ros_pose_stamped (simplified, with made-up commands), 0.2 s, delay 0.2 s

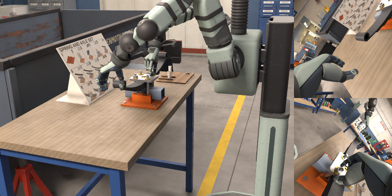R 438 -49 940, 0 3 -100, 9 100 3, 16, tips 12 19 104, 13 60 105, 6 36 58, -8 34 53. L 433 380 998, 0 0 -100, -97 25 0, 40, tips 37 -22 103, 17 -75 105, 6 -75 107, -11 -74 102. Base. Camera -108 1451 1388, 34 -88 -34, -94 -35 -3
right_pose: {position: {x: 0.4384, y: -0.0493, z: 0.9400}, orientation: {x: 0.043, y: 0.999, z: 0.017, w: 0.001}}
right_gripper: {position: 0.0163}
right_thumb: {thumb_x: 0.0122, thumb_y: 0.0193, thumb_z: 0.1041}
right_index: {index_x: 0.0127, index_y: 0.0601, index_z: 0.1052}
right_middle: {middle_x: 0.0056, middle_y: 0.0363, middle_z: 0.0576}
right_ring: {ring_x: -0.0084, ring_y: 0.0335, ring_z: 0.0530}
left_pose: {position: {x: 0.4329, y: 0.3801, z: 0.9981}, orientation: {x: 0.612, y: -0.791, z: 0.002, w: 0.001}}
left_gripper: {position: 0.0401}
left_thumb: {thumb_x: 0.0366, thumb_y: -0.0220, thumb_z: 0.1030}
left_index: {index_x: 0.0166, index_y: -0.0748, index_z: 0.1052}
left_middle: {middle_x: 0.0057, middle_y: -0.0745, middle_z: 0.1068}
left_ring: {ring_x: -0.0113, ring_y: -0.0741, ring_z: 0.1025}
base: {forward: 0.0000, left: 0.0000, turn_left: 0.000}

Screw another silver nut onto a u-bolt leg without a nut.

right_pose: {position: {x: 0.4191, y: -0.0498, z: 0.9607}, orientation: {x: 0.043, y: 0.999, z: 0.017, w: 0.001}}
right_gripper: {position: 0.0165}
right_thumb: {thumb_x: 0.0120, thumb_y: 0.0191, thumb_z: 0.1041}
right_index: {index_x: 0.0127, index_y: 0.0595, index_z: 0.1053}
right_middle: {middle_x: 0.0056, middle_y: 0.0364, middle_z: 0.0621}
right_ring: {ring_x: -0.0085, ring_y: 0.0338, ring_z: 0.0549}
left_pose: {position: {x: 0.4329, y: 0.3802, z: 0.9981}, orientation: {x: 0.612, y: -0.791, z: 0.002, w: 0.001}}
left_gripper: {position: 0.0399}
left_thumb: {thumb_x: 0.0367, thumb_y: -0.0219, thumb_z: 0.1029}
left_index: {index_x: 0.0162, index_y: -0.0740, index_z: 0.1051}
left_middle: {middle_x: 0.0060, middle_y: -0.0736, middle_z: 0.1066}
left_ring: {ring_x: -0.0112, ring_y: -0.0747, ring_z: 0.1025}
base: {forward: 0.0000, left: 0.0002, turn_left: 0.000}
